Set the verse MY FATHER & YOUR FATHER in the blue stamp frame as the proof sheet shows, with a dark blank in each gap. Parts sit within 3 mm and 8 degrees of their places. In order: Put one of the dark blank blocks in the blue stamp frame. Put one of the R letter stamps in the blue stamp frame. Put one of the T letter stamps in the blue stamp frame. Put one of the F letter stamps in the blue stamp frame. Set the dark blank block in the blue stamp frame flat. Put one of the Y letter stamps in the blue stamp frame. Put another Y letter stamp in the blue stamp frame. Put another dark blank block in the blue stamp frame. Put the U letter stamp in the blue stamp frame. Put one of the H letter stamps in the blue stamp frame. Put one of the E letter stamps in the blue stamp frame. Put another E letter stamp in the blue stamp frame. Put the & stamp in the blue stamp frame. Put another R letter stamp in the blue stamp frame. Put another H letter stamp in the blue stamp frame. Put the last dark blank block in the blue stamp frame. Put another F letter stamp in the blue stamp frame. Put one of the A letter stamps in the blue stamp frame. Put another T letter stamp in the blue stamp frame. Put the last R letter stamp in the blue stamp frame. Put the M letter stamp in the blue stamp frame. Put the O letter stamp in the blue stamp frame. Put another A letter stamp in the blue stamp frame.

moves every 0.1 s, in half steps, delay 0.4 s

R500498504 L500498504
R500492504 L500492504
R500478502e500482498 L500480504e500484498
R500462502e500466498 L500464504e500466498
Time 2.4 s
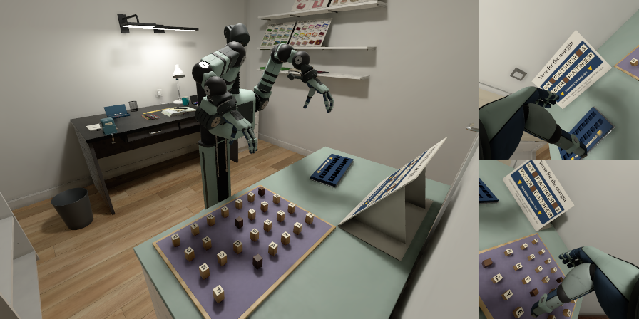C527 R503575420500600501579501439081t513490603i518589604m503590605r489590602e496508491 L580559477500600500421500562081t513510603i518411604m503411605r489410602e551509561

R500452504e500456498 L498452504e500458498
R500452504e502458500 L498452504e500458496
R500460504e504460496 L500462502e504460496
R500478502e505472494 L500478502e504472496
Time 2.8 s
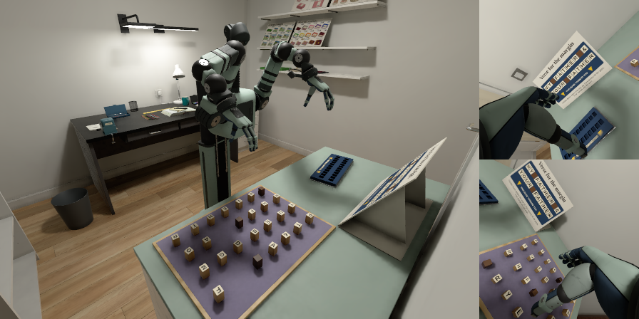C527 R503572420500600501579501439081t513490603i518589604m503590605r489590602e495507492 L580556477500600500421499562081t513510603i518411604m503411605r489410602e551508561

R500492502
hold
hold
hold
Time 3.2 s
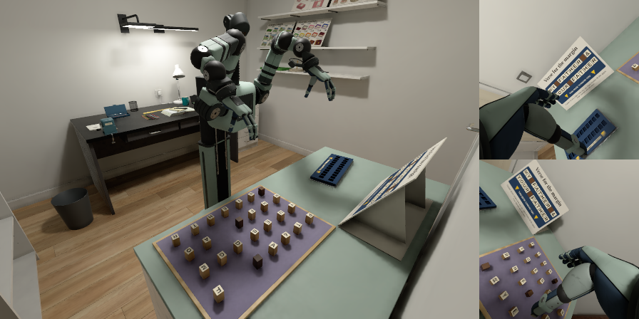C527 R503563420500600501579501439081t513490603i518589604m503590605r489590602e495498492 L580547477500600500421500562081t513510603i518411604m503411605r489410602e551499561

hold
B500498499
B501492498
L500500502 B502484496
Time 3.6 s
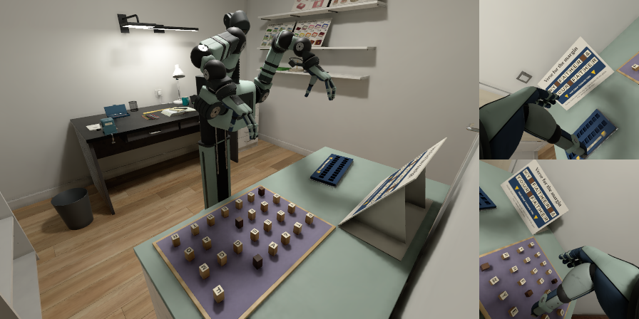C527 R503563420500600501579501439081t513490603i518589604m503590605r489590602e496496491 L580547477499600500421499562081t513510603i518411604m503411605r489410602e551497561

B503476495
B503469493
B504462491
B505456489
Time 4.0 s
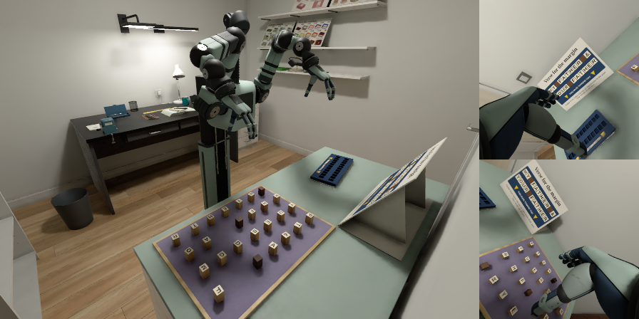C527 R502562419500600501579501439081t513490603i518589604m503590605r489590602e495496490 L579546476499600500421500562081t513510603i518411604m503411605r489410602e550497560

B505450487
B505446486
L496498500 B506442486
B506438485
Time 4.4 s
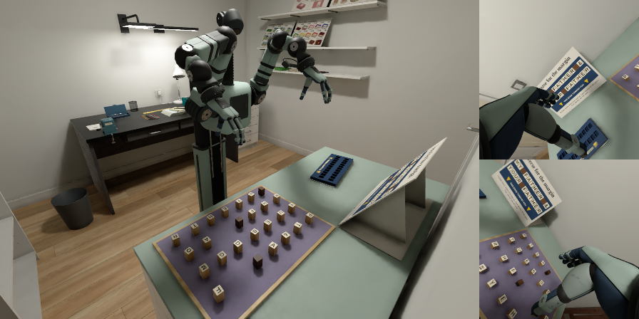C527 R492563406500600501578501437081t513490603i518589604m503590605r489590602e487496480 L569547462499600500423499564081t513510603i518411604m503411605r489410602e544497548

B506437485
B506435484
B507435484
B506438485
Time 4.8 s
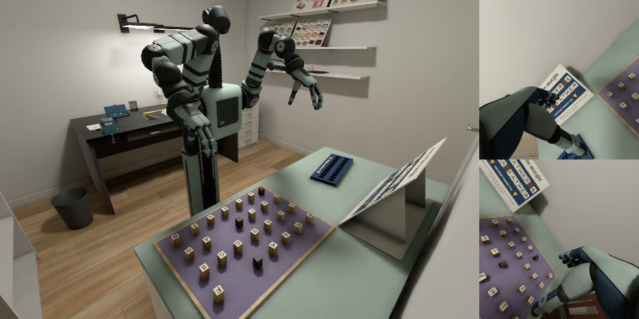C527 R475563389500600501575501434081t513490603i518589604m503590605r489590602e471496460 L555547441499600500425499566081t513510603i518411604m503411605r489410602e531497526

B506439485
B506443486
B506447487
B505452489
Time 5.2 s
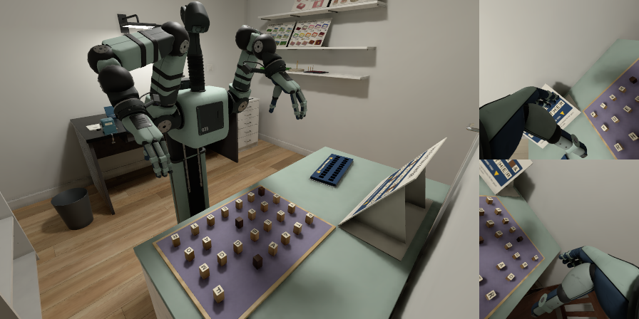C527 R449563363500600501572501431081t513490603i518589604m503590605r489590602e452496438 L532547411500600500429499570081t513510603i518411604m503411605r489410602e515497501

B504458490
B504464491
B503472493
B502479495
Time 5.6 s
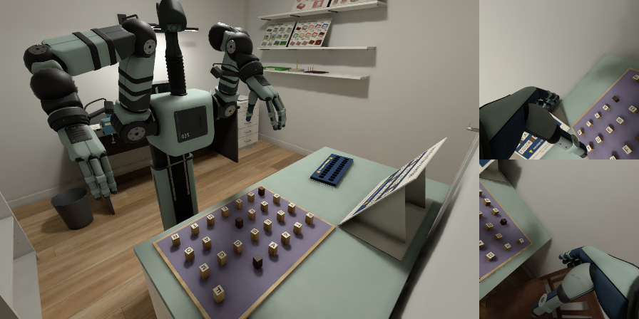C527 R429563344500600501569501428081t513490603i518589604m503590605r489590602e434496419 L513547389500600500432499573081t513510603i518411604m503411605r489410602e500497479

B501487497
hold
hold
hold
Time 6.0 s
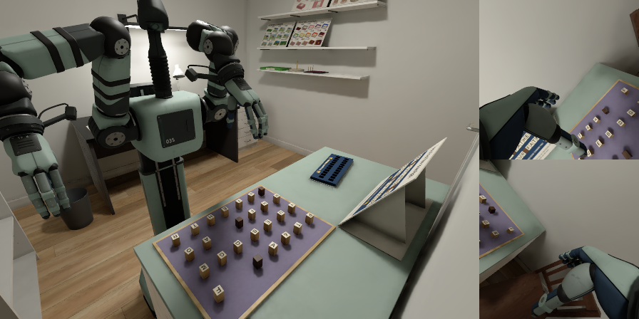C527 R416563333500600501567501426081t513490603i518589604m503590605r489590602e423496407 L502547376500600501433499575081t513510603i518411604m503411605r489410602e490497465

Lm500501500
Li498500500m500513500r500507501
Li497500500m500540488r500532497
Li496500500m501546471r501553476
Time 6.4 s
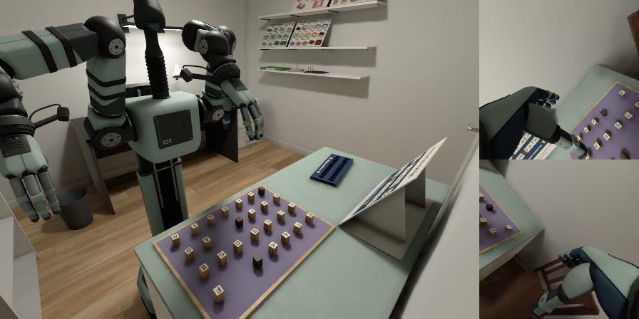C527 R415563333500600501567501426081t513490603i518589604m503590605r489590602e420496404 L500547375500600500434500575081t513510603i518411604m503411605r489410602e487497462

Li497500500m502534461r502545460
Lm502514470r501522459
Lr501504477
Lm500501495
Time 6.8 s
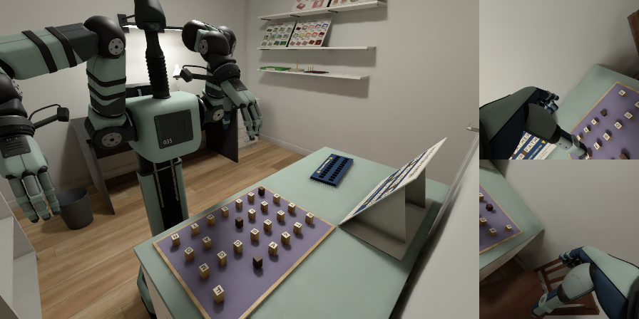C527 R414563332500600501567501426081t513490603i518589604m503590605r489590602e420496404 L500547375500600500434499575072t513510603i515411604m503440599r490433602e487497462

Lr500499497
R502498502 L499498508t500497501i500503501
R506498505 L500498518500502500500t500492502i500508502m500500499r500500498
R511500505 L500506532500504500500t500499500i500501500m501500500r500501500
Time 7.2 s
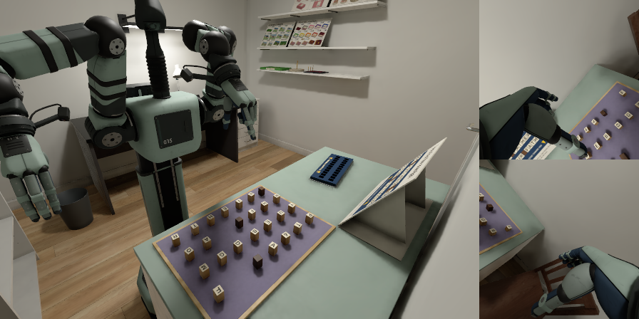C527 R415563332500600501567501426081t513490603i518589604m503590605r489590602e420496404 L500547375500600500434499575061t513511603i513411604m505463563r491467558e487497462

R517500506 L503518547500506500500t500499500i500501500m501500500
R525502507 L502540553500506500500t500497500i500502500m500500501
R530502505 L502566551500506500500t500492502i500509502m499500500r500499499
R534504504 L501586544500506500500t500481502i500519502m499500497r500500498
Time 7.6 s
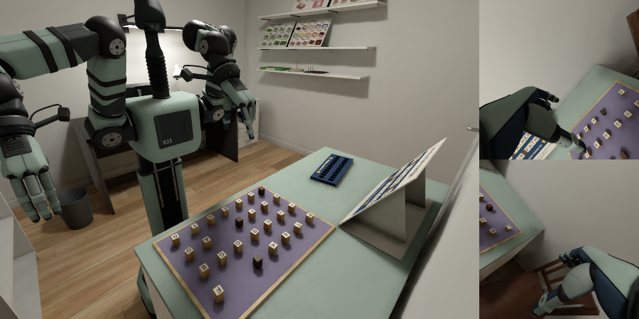C527 R415563332500600501567501426081t513490603i518589604m503590605r489590602e420496404 L500547377500600501434499575054t513506605i513416605m505463562r491466555e488497463

R538504504 L500598536t500498500i500502500m500500499r500499500
R540506504 L501600528500504500500t500502499i500498499m500500501r500500501
R540506504 L501602524t500505498i500496498
R534502504 L500578518500502500500t500500499
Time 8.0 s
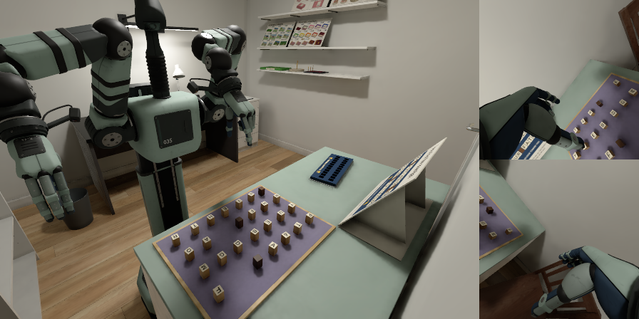C527 R421563333500600501567501426081t513490603i518589604m503590605r489590602e423497405 L500557387500600500438500578046t513501605i513421606m505463562r491466555e496496471

R516500504e488490513 L499538510t500498500i500502500
Re464478514 Lt500495500i500506500m500500499
Re456474513 L496498504t500489500i500512500m500500497r500500498
R504498504e467482508 L497512506t500499500i500502500m501500500r501500500
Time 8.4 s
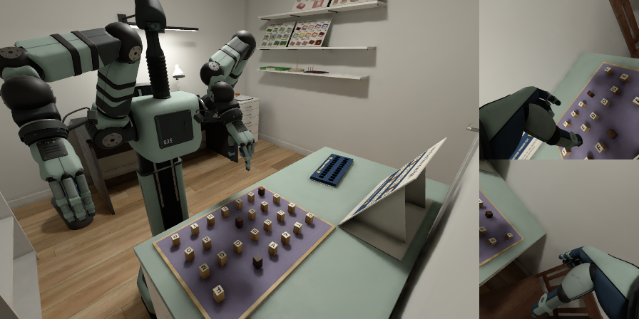C527 R429565333500600501567501426081t513490603i518589604m503590605r489590602e428499408 L501579392500600501440499580042t513499605i513424605m505463562r491466556e504500471

R524502503 L501554508500502500500t500499500m500500501e519524476
R540504502 L503592510t500497500i500505500m500500501e525538459
R546506503 L503606510t500502500i500501500m500500501r499500500e522544448
R542504505 L501606510t500499500i500503500r499500500e518546444
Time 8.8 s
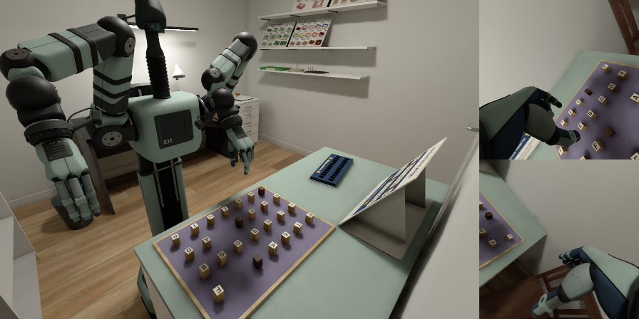C527 R430565334500600501567501426081t513490603i518589604m503590605r489590602e422496411 L500581393500600500440500580031t513491605i513433605m505463561r491466555e505501470

R534504506 L499600510t500497500e516552445
R528502505 L497588508498502498500t500494500i500504500
R526502505e506502503 L497572506t500496500
R522500504e498498502 L500552504t500496500
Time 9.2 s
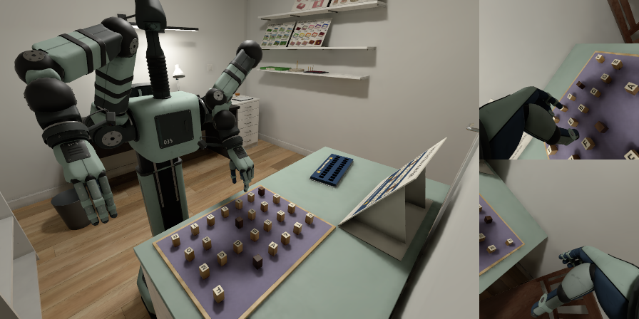C527 R438566334500600501567501426081t513490603i518589604m503590605r489590602e424496412 L501600394499600501440499580031t513492605i513433605m505463562r492466555e509508463

R514500504e494496499 L500532502t500495499i500505499m500500499
R508500505e494498497 L500516502t500487497i501513497m500500498r500500498
L498504502500500500500t500499500i499500500m499500500r501500500
Lt499502501m500500501r500500501
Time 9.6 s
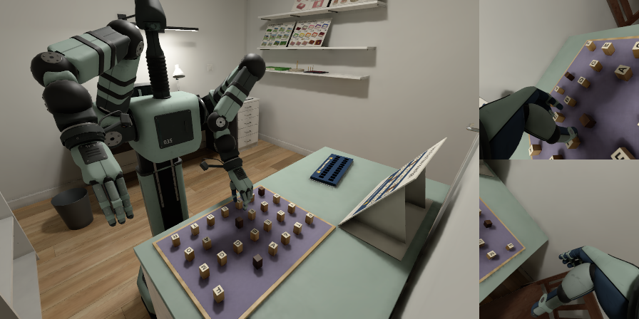C527 R444567334500600501567501426081t513490603i518589604m503590605r489590602e426497414 L500618396500600500441500581025t513487605i513437606m505463563r491466555e511517452

Lm500500501r500500501
hold
Li500499500
L500498502
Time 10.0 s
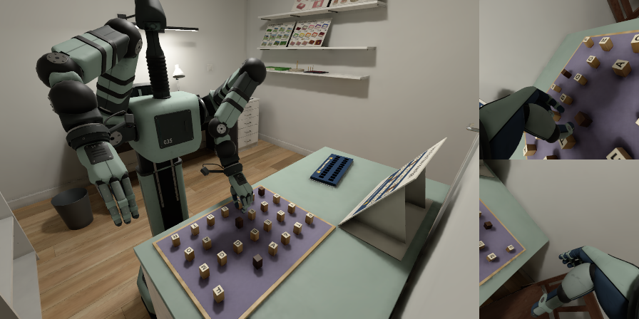C527 R446567335500600501567501426081t513490603i518589604m503590605r489590602e425496414 L500621396500600500441500581015t513481604i513442605m505463562r492466555e512521449

R498498504
L498498502
hold
R498498502
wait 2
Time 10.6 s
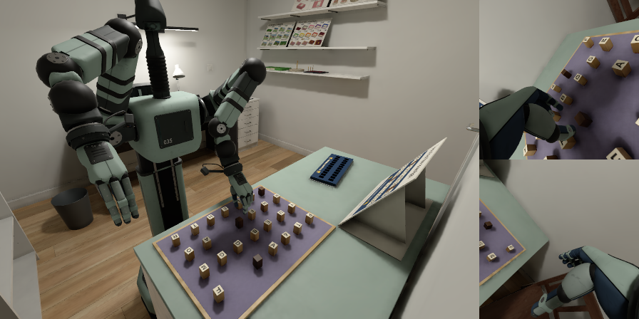C527 R446567335500600501567501426081t513490603i518589604m503590605r489590602e425496414 L500621396500600500441500581021t512484605i512438605m505463562r492466555e512521450

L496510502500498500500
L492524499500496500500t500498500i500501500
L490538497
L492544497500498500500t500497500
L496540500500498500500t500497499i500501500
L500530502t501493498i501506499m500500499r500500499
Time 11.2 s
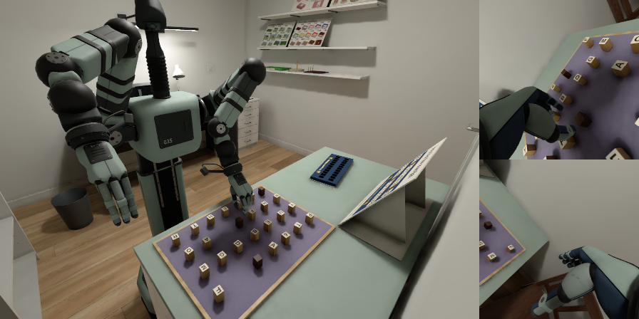C527 R446567335500600501567501426081t513490603i518589604m503590605r489590602e425496414 L500622395500600500440500580021t512484605i512438605m505463562r492466555e511521449

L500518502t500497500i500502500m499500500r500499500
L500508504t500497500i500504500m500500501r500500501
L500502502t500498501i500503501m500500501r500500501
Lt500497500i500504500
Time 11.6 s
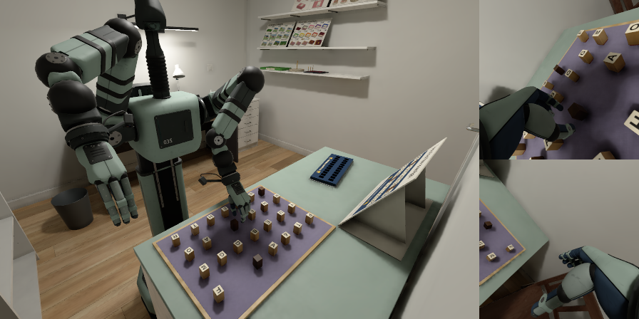C527 R446567334500600501567501426081t513490603i518589604m503590605r489590602e425496414 L499630395500600501439500579017t512481605i513439605m505463562r492466555e510527443

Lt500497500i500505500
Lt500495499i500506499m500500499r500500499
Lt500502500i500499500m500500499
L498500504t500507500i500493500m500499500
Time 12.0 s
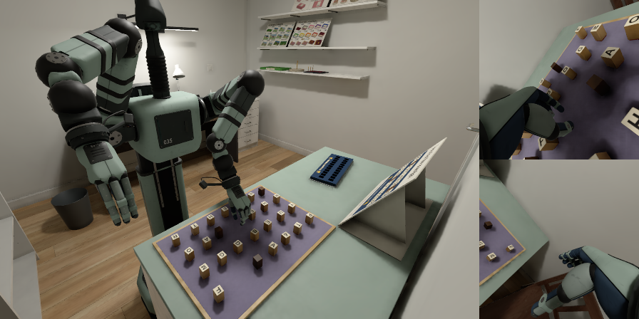C527 R446567335500600501567501426081t513490603i518589604m503590605r489590602e425496414 L499633395500600500439500579011t513477604i513442605m505464562r492466556e510529442

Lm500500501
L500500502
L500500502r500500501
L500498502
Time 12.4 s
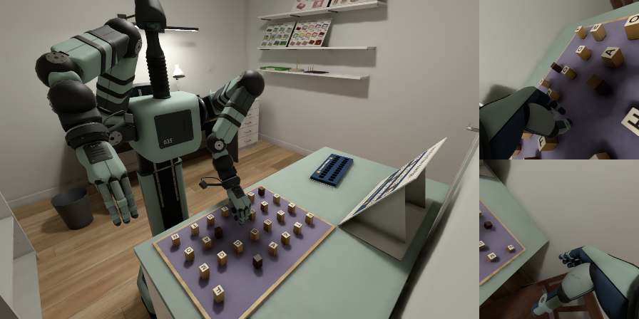C527 R446567335500600501567501426081t513490603i518589604m503590605r489590602e425496414 L499633395500600500439500579004t513473604i513448605m505463562r492466555e510529442

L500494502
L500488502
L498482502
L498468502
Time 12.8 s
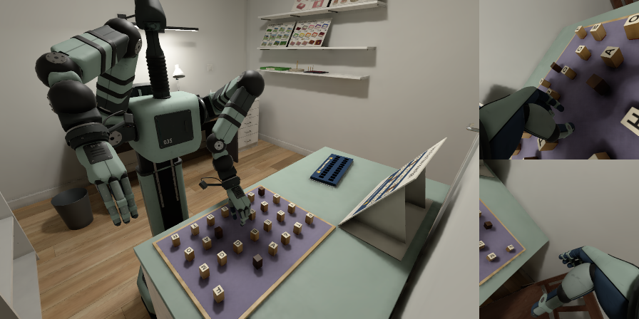C527 R446567335500600501567501426081t513490603i518589604m503590605r489590602e425496414 L499633395500600500439500579015t513480604i513441605m505463563r492466555e510529442

L500456502t500502500i500499500
L500452502t500503500i500497500
L500458504
L502474504
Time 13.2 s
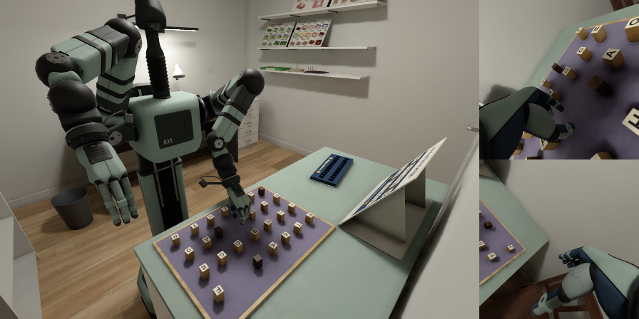C527 R446567335500600501567501426081t513490603i518589604m503590605r489590602e425496414 L499631395500600500439500579015t513480604i513441605m505463563r492466556e510528442

L504488504
hold
hold
hold
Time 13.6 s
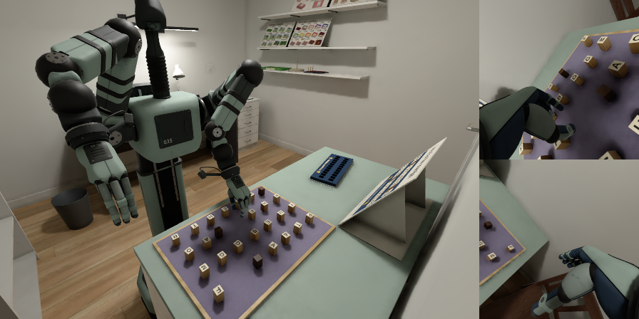C527 R446567335500600501567501426081t513490603i518589604m503590605r489590602e425496414 L499622395500600500439500579019t513482604i513439605m505463563r492466556e509521447

hold
hold
hold
L491500495
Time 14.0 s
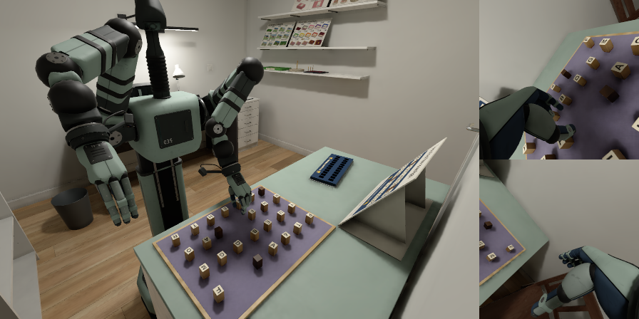C527 R446567335500600501567501426081t513490603i518589604m503590605r489590602e425496414 L499621395500600500439500579020t513483604i513438605m505463563r492466556e509520448

L477500487500502500500e492510485
L459498473
L444498463498504500500
L438498461
L444500465500502500500
L462500476500502500500
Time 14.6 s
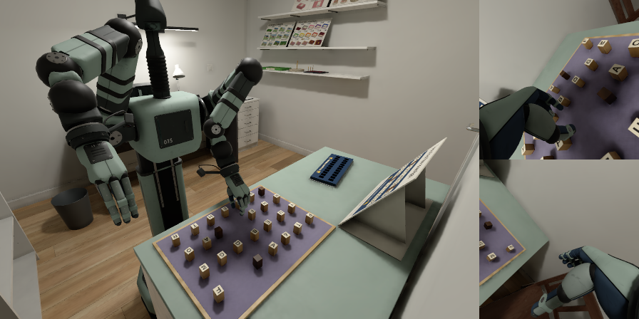C527 R446567335500600501567501426081t513490603i518589604m503590605r489590602e425496414 L497621394500600500439500579020t513483604i513438605m505463563r492466556e508521446

L479498488
L492498497
hold
hold
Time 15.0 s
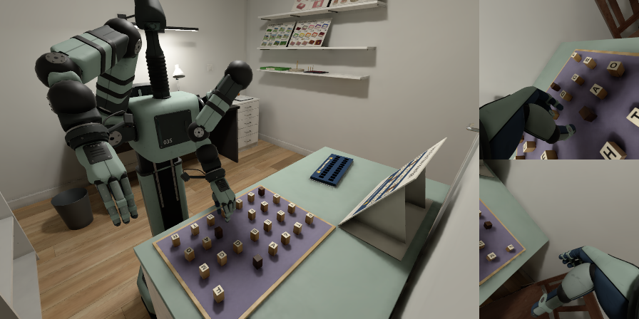C527 R445567334500600501567501426081t513490603i518589604m503590605r489590602e425496414 L485621386500600500441500581020t513483604i513438605m505463563r492466556e499522439

hold
hold
L500498502
hold
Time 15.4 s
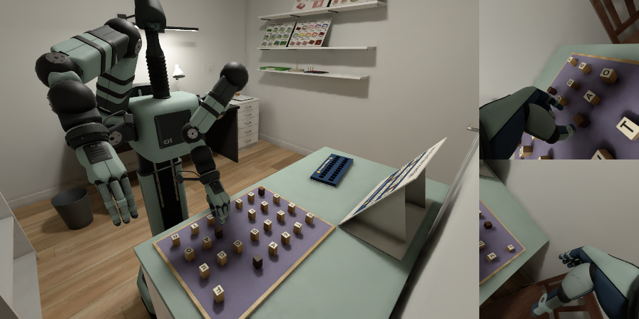C527 R446567335500600501567501426081t513490603i518589604m503590605r489590602e425496414 L483621384500600500441500581020t513483604i513438605m505463563r492466556e497523438

hold
L498512502
L498528500t500499500i500501500
L496542500500502500500t500496500i500504500m500500499r500500499
L498546500t500499500i500501500
L500538502i500501500
L500528504t500495499i500506499m500500499
L500516502t500499500i499501500m500500501
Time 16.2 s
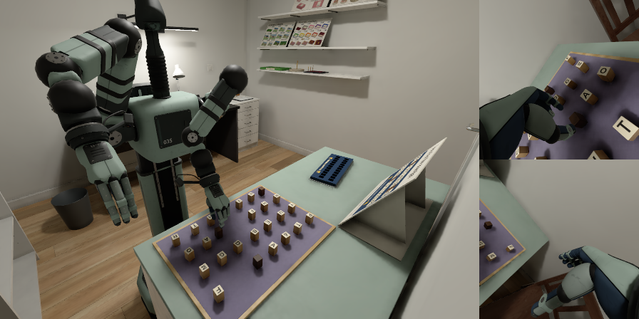C527 R446567335500600501567501426081t513490603i518589604m503590605r489590602e425496414 L482625383500600500441500581019t513482604i513438605m505463563r492466556e496525436

Lt500497500i500503500m500500501r500500501
Lt500497501i500503501
Li500504500
Lt500496500i500505500
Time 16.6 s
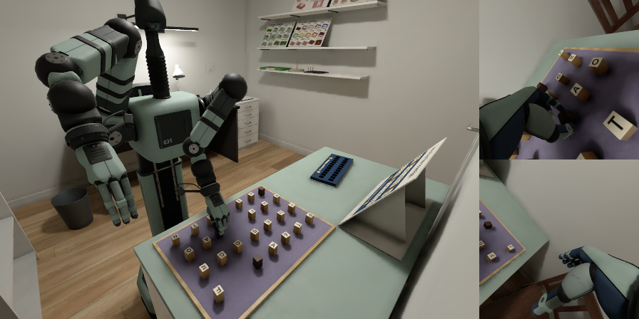C527 R446567334500600501567501426081t513490603i518589604m503590605r489590602e425496414 L482633383500600500442500581013t513479604i513443605m505463562r492466555e496531433

Lt500496499i500505499r500500499
L500498504t500490497i501511497m500500498r500500498
L500490504t501484495i502516494m500500497r500500497
L502476504t501484495i503517494
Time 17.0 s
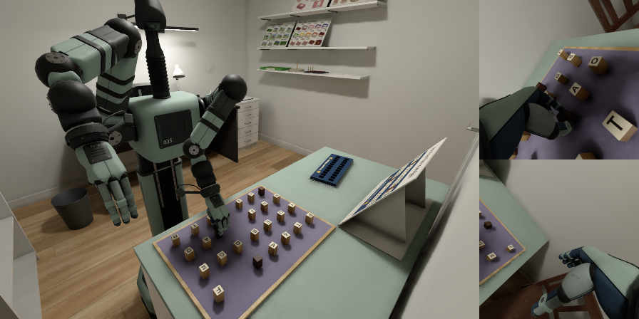C527 R446567335500600501567501426081t513490603i518589604m503590605r489590602e425496414 L482633383500600500442500581010t513476605i513445606m505463563r492466556e495531432

L507460507t502484495i503517494m500500497r500500498
L517450512r500500498
L539452527500498500500m500500497r500500498e540466541
L564462543500496500500r500500498
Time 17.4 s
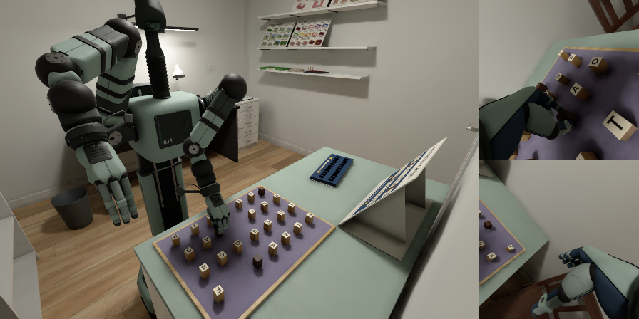C527 R446567334500600501567501426081t513490603i518589604m503590605r489590602e425496414 L482632383500600500442500581007t513475604i513447605m505463560r492466553e495531433

L588478558500494500500t501485495i502515495m500500497r500500498
L601490568500494500500
L608496575500494500500i502514495m500500498r500499498
L610498577500494500500t501487496m500500498e590502599
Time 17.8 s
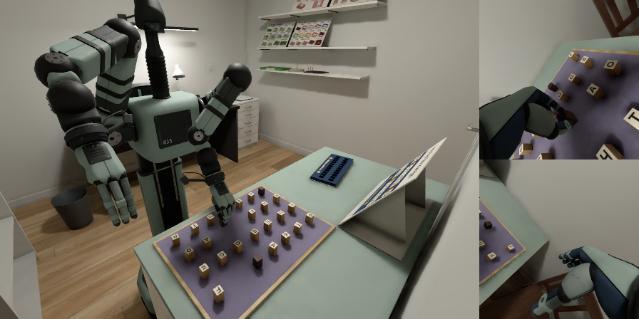C527 R445567334500600501567501426081t513490603i518589604m503590605r489590602e425496414 L488622387500600500441500581007t513475604i513448605m505463557r492466551e499524439

L608500579502494500500i502513495r500499498e586510608
L608500579502494500500t501488497i502513496m500499498
L606498578500494500500r500499499
L604498580500494500500t501486495i502515495
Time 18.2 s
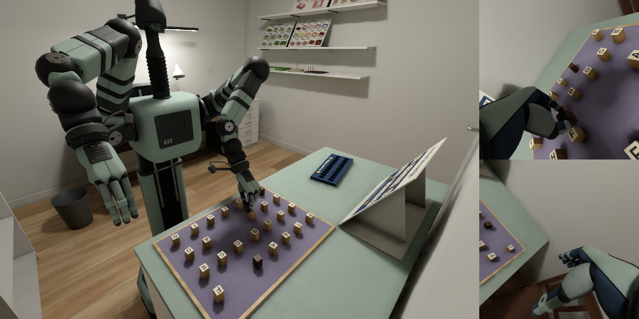C527 R446567335500600501567501426081t513490603i518589604m503590605r489590602e425496414 L510620401500600500438500578007t513475604i513447605m506463555r492465549e515520454

L601500582500494500500t501486496i502514495
L601500584500492500500t501488497i502512496
L599500586500492500500e514544626
L595498585500494500500t501489497e504550621
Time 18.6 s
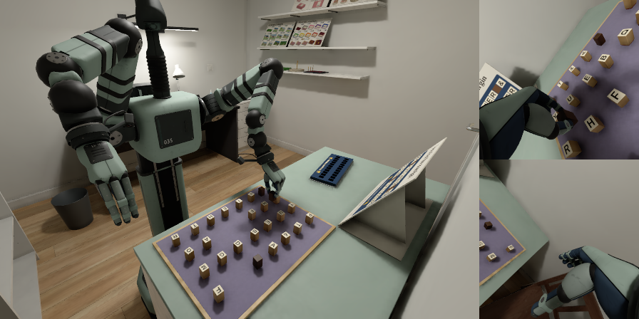C527 R446567335500600501567501426081t513490603i518589604m503590605r489590602e425496414 L533620417500600500434500575008t513475604i513448605m506462553r492464547e531522478

L593498589500494500500i502510497
L594498591502494500500t501490497
L592500593502494500500t501491497i501509497
L586498590500494498500
